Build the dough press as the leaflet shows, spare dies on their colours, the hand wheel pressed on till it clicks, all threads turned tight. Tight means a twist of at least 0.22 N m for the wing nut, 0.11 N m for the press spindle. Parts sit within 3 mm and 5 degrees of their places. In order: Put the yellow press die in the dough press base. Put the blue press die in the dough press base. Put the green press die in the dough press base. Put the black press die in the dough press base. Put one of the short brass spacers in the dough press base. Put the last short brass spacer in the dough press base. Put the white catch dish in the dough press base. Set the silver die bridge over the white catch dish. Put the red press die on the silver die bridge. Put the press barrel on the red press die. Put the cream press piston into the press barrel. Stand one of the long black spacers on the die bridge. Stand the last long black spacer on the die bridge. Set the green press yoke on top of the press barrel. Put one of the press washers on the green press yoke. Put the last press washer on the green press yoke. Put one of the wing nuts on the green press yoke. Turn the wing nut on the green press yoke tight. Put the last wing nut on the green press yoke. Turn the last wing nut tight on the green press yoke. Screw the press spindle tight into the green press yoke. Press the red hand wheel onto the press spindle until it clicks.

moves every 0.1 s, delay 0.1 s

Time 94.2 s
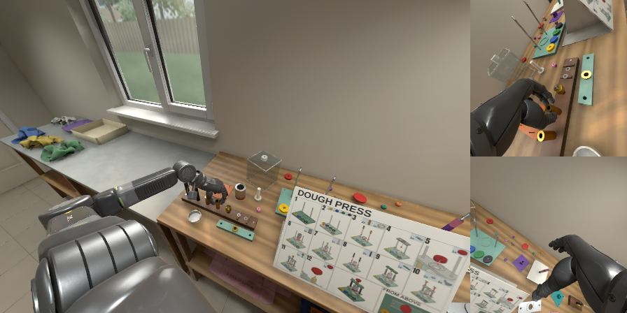C537 R631537311500600500542500591096t515488623i521606624m504606625r487607622l472604602e620528221 L482645359501600500404501472017t515469625i524437625m507436625r490460566l479461560e400591304 E540536

Lt500495500i500505500m500505500
Lt500500499m500501500
Lt500492497i499503499m500503498l500500499
Lt501485495i499505498m499506497r500500497l500500498
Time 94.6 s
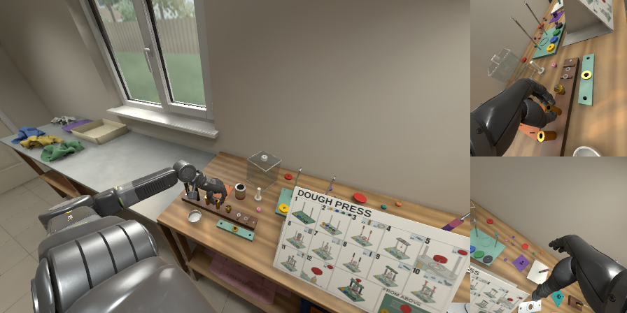C537 R631537311500600500542500591096t515488623i521606624m504606625r487607622l472604602e620528221 L482645359501600500404501472013t515468625i524441626m507440626r490460566l479461560e400591304 E540536

Lt501483495i499506498m499507497l501500497
Li499507497r500500497
Lm500508496r500500497l501499497
Lm500509496r500500497
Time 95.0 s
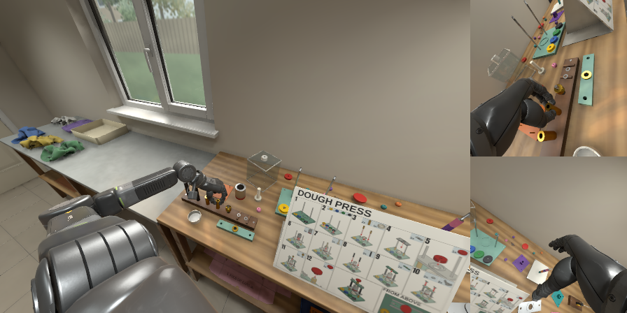C537 R631537311500600500542500591096t515488623i521606624m504606625r487607622l472604602e620528221 L482645359501600500404501472009t516464624i524442625m506440626r490460563l479461557e400591304 E540536

Lr500500497l500500498
Lr500500497l500500498
L501493499
L501482499r500499498l500499498
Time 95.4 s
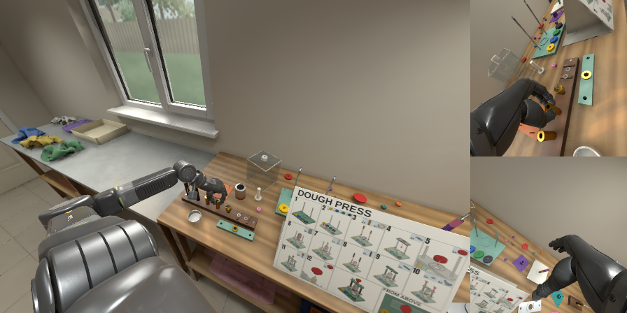C537 R631537311500600500542500591096t515488623i521606624m504606625r487607622l472604602e620528221 L482645359501600500404501472008t516465624i524442625m506441625r490460559l479461554e400591304 E540536

L507471499
L518463499500499501500
L531464500500497500500t501484494i498507497r500499499l500499499
L539473500500496500500
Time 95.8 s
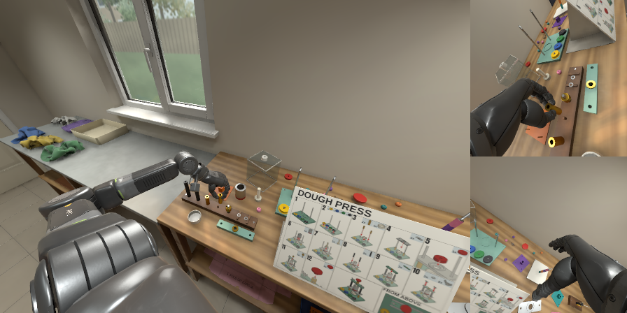C537 R631537311501600500542500591096t515488623i521606624m504606625r487607622l472604602e620528221 L487633359500600500404500471008t516465624i524442625m506441625r490459558l479460552e400587308 E540536

L542482500500495500500l500499499e524502527
L546483500500494500500t500485495r499499499e536526523
L551482500500493499500e546537522
L554480500500493499500e554533524
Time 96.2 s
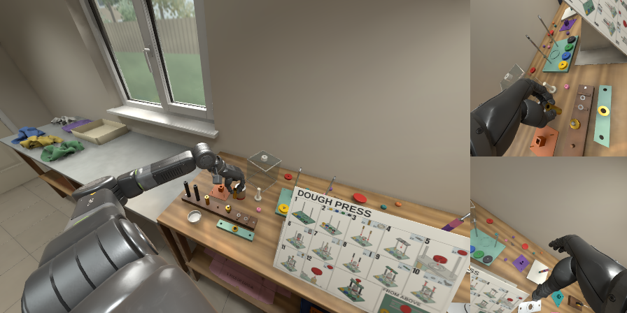C537 R631537311501600500542500591096t515488623i521606624m504606625r487607622l472604602e620528221 L504626359500600499407500464008t516464624i524442625m506441625r490458556l478458551e409588319 E540536

L556479500501493500500
L556479500501493500500
L556479500501493500500
L556480500500494500500
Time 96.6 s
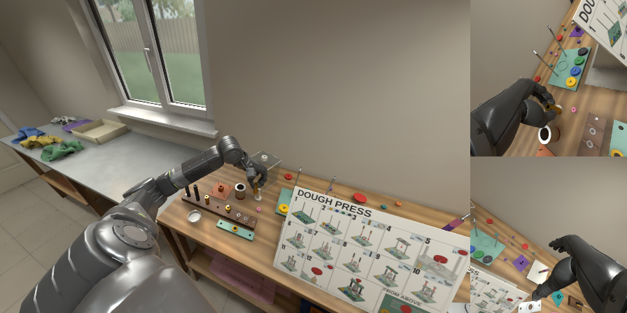C537 R631537311500600500542500591096t515488623i521606624m504606625r487607622l472604602e620528221 L526619360500600499411499455008t516464624i524442625m506441625r490458556l478458551e432599328 E540536

L555480500501494499500
L555480500501493499500
L554480500501493500500
L554480500500493500500t499485495m500509496r500499499
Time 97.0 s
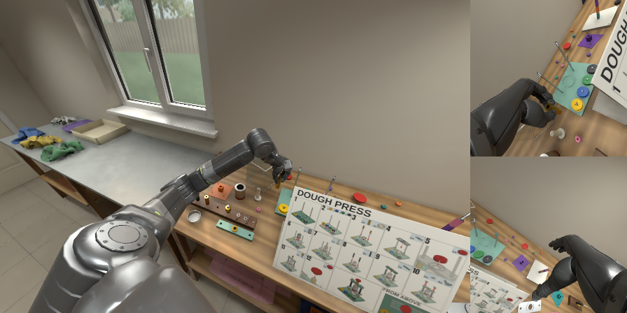C537 R631537311500600500542500591096t515488623i521606624m504606625r487607622l472604602e619528221 L548611361500600500415500447008t516464624i524442625m506441625r490458556l478458551e456600334 E540536

L554481500500493500500
L554481500501493499500
L554480500501493499500
L553480500501493499500
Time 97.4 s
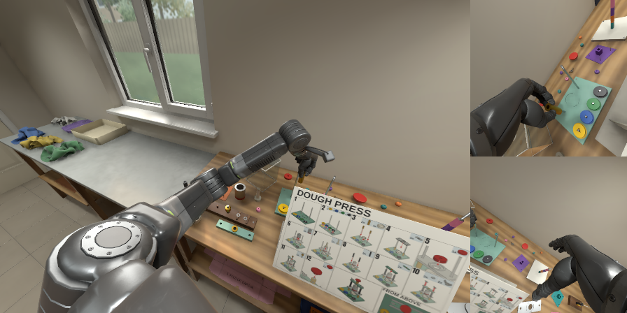C537 R631537311500600500542500591096t515488623i521606624m504606625r487607622l472604602e619528220 L570604361500600500421499439008t516464624i524442625m506441625r490457556l478458551e480594335 E540536

L553481500500493500500e551469491
L552482500500494500500e549465489
L549483501501494499500
L538490501501495499500
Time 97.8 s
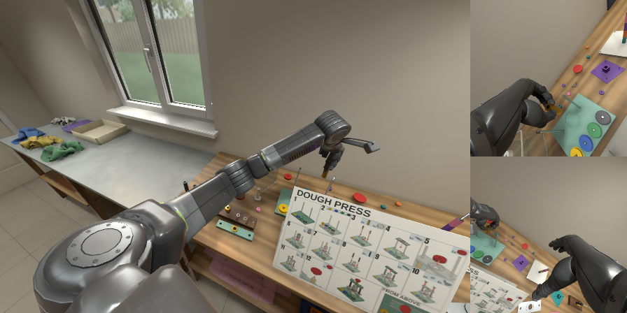C537 R631537311500600500542500591096t515488623i521606624m504606625r487607622l472604602e619528220 L592597361499600499427499432008t516464624i524442625m506441625r490457556l478458551e501582332 E540536

L524497500501496499500
L510501501
hold
hold
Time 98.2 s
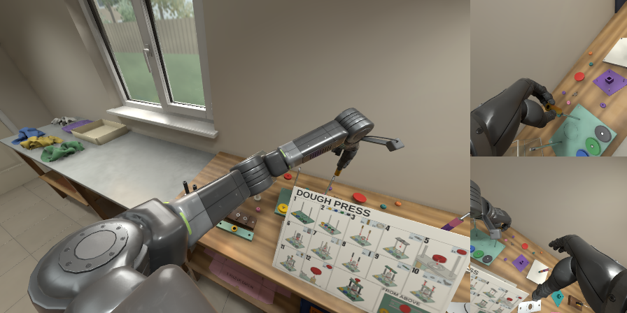C537 R631537311500600500542500591096t515488623i521606624m504606625r487607622l472604602e619528221 L601596362499600500430499429008t516464624i524442625m506441625r490457556l478458551e512575327 E540536

hold
hold
Lt498485495i499507498
hold
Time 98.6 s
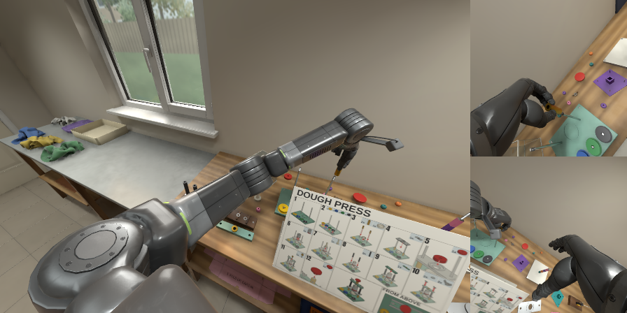C537 R631537311500600500542500591096t515488623i521606624m504606625r487607622l472604602e619528220 L601596362500600500430500429008t516464624i524442625m506441625r490457556l478458551e512575327 E540536

L497499500
hold
hold
hold
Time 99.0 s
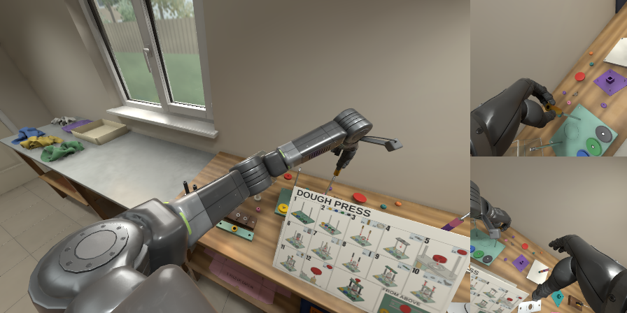C537 R631537311500600500542500591096t515488623i521606624m504606625r487607622l472604602e619528220 L601596362500600500430500429008t514465624i524442625m506441625r490457556l478458551e512576327 E540536

hold
Le497493504
Lt501484495e493484510
L498497500e491479512
Le491477511
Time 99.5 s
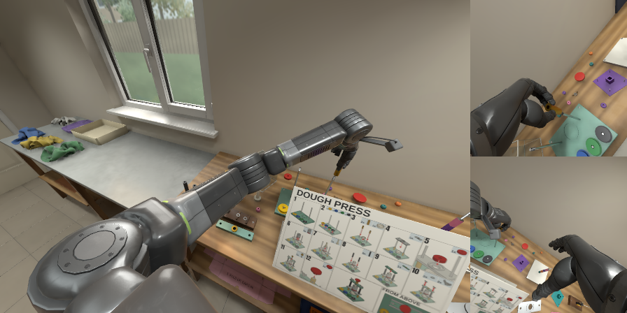C537 R631537311500600500542500591096t515488623i521606624m504606625r487607622l472604602e619528220 L601596362500600500430500429008t514465624i524442625m506441625r490457556l478458551e510573329 E540536

Le492477509
Le494478507
Le494476506
Le497477504
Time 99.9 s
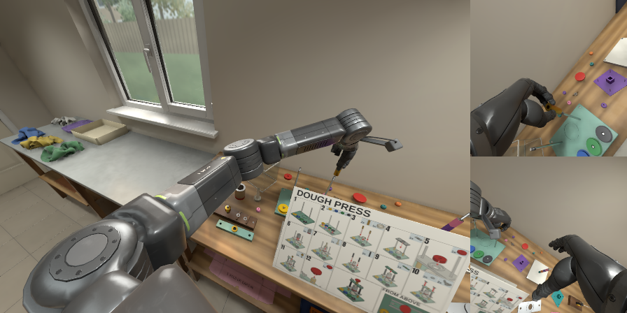C537 R631537311500600500542500591096t515488623i521606624m504606625r487607622l472604602e619528220 L601596362500600500430500429008t515464624i524442625m506441625r490457556l478458551e507564333 E540536

Le496475503
Le499477501
Re499499501 Le499475500
Re499498502 Le500475498
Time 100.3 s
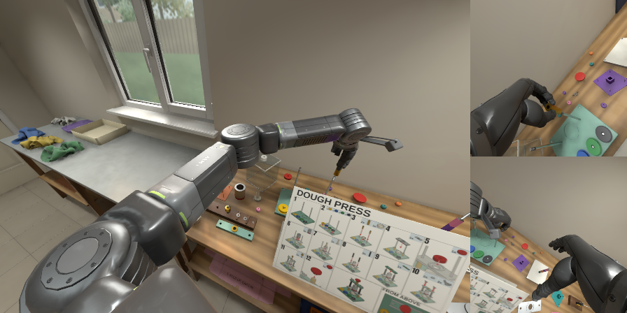C537 R631537311500600500542500591096t515488623i521606624m504606625r487607622l472604602e619528220 L601596362500600500430500429008t515464624i524442625m506441625r490457556l478458551e505555335 E540536

Le501478497
Le502481496
hold
hold
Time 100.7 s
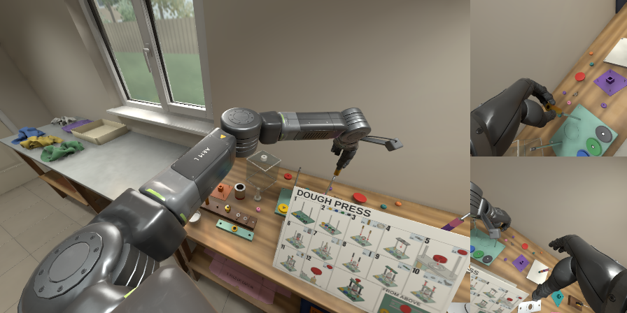C537 R631537311500600500542500591096t515488623i521606624m504606625r487607622l472604602e619527220 L601596362500600500430500429008t515464624i524442625m506441625r490457556l478458551e504545334 E540536

hold
hold
hold
L497499498501500499500
L496500497503500498500
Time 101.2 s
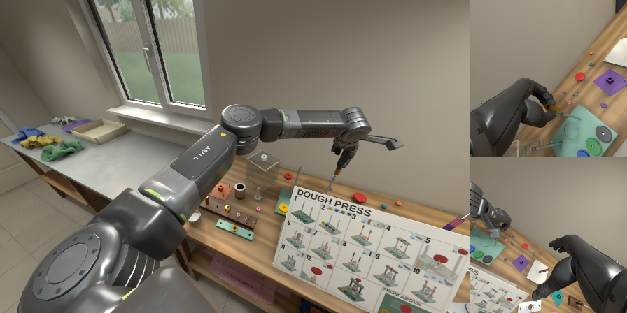C537 R631537311500600500542500591096t515488623i521606624m504606625r487607622l472604602e619527220 L601595362500600500430500429008t515464624i524442625m506441625r490457556l478458551e504544334 E540536

L496501498
L498501499
L499502499
L499504499
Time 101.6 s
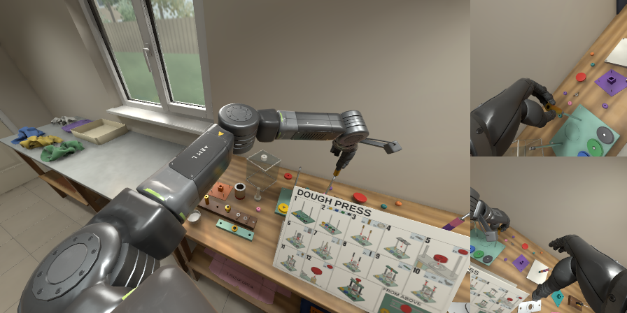C537 R631537311500600500542500591096t515488623i521606624m504606625r487607622l472604602e619527220 L600596362501600503430503429008t515464624i524442625m506441625r490457556l478458551e503544335 E540536

L499504499
L498504499t502484494i498507497
L498504499
L498504499
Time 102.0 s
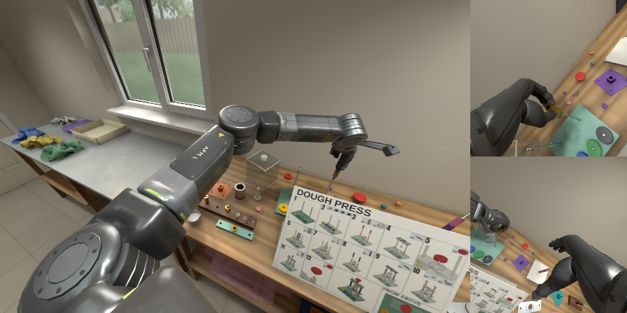C537 R631537311500600500542500591096t515488623i521606624m504606625r487607622l472604602e619527220 L600598361501600503430503429008t515464624i524442625m506441625r490457556l478458551e503545335 E540536

L499504500
L499504499
L499504499
L498504499
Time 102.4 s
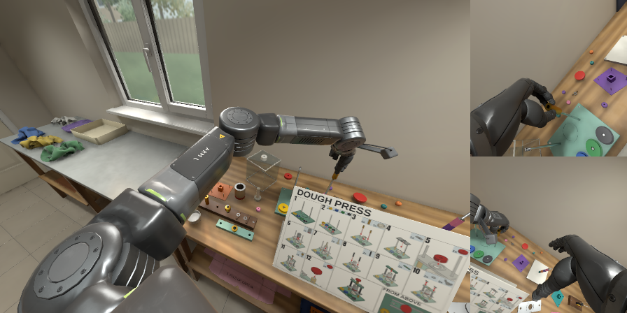C537 R631537311500600500542500591096t515488623i521606624m504606625r487607622l472604602e619527220 L600600361501600503430503429008t516464624i524442625m506441625r490457556l478458551e503546335 E540536

L498504500
L499504499
L499502499
hold
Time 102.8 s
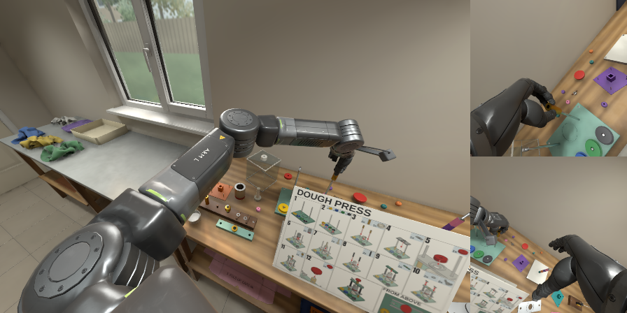C537 R631537311500600500542500591096t515488623i521606624m504606625r487607622l472604602e619527220 L600602361502600503430503429008t516464624i524442625m506441625r490457556l478458551e503547335 E540536

L499499500
Lt500485495
hold
L498499499
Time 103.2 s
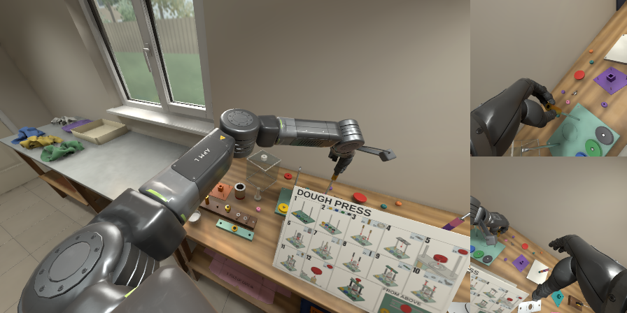C537 R631537311500600500542500591096t515488623i521606624m504606625r487607622l472604602e619527220 L600602361501600503430503429008t516464624i524442625m506441625r490457556l478458551e503547335 E540536

hold
hold
L499498500
L499496500
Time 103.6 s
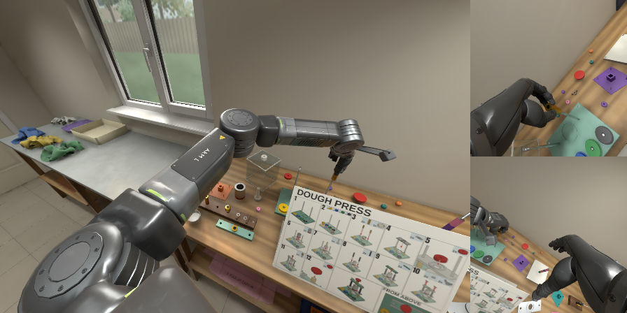C537 R631537311500600500542500591096t515488623i521606624m504606625r487607622l472604602e619527220 L600602361501600503430503429008t516464624i524442625m506441625r490457556l478458551e503547335 E540536

L498496500500500499500
L498497500500500498500
hold
hold
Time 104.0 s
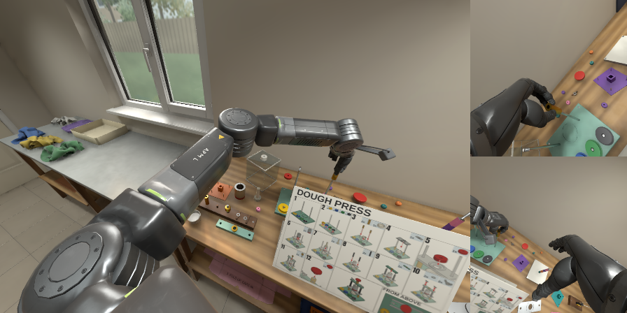C537 R631537311500600500542500591096t515488623i521606624m504606625r487607622l472604602e619527220 L600601361503600503430504429008t516464624i524442625m506441625r490457556l478458551e502547335 E540536

L498500500
L498502500
L498503500
hold
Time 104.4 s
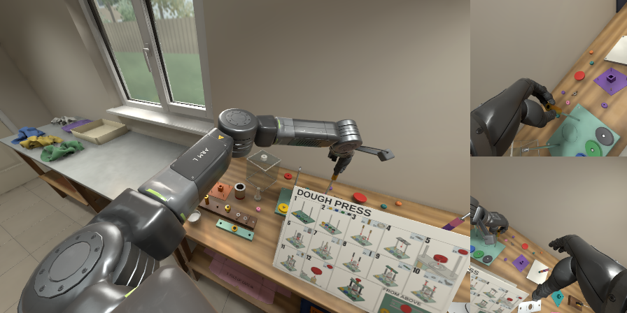C537 R631537311500600500542500591096t515488623i521606624m504606625r487607622l472604602e619527220 L600602362503600503430504429008t516464624i524442625m506441625r490457556l478458551e502547336 E540536

L498502500499500500500
Lt499484494
hold
hold
